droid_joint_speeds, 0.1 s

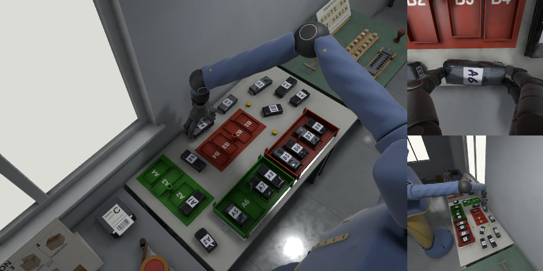R joints 97 18 -122 78 -59 9 59, 909 -93 54, 7 1 -100, -4 100 1, 125, tips 0 -75 177, 15 73 179, -15 73 179. Torso joints 751. Base. Camera 153 425 1402, 44 -31 -84, -64 -76 -6

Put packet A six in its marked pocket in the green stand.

[0.04, 0.10, 0.14, 0.61, -0.15, -0.31, 1.11, 0.28, 0.000, 0.000, 0.000, 0.000, 0.000, 0.000, 0.000, 0.000, 0.000, 0.020, 0.000, 0.000, 0.00]
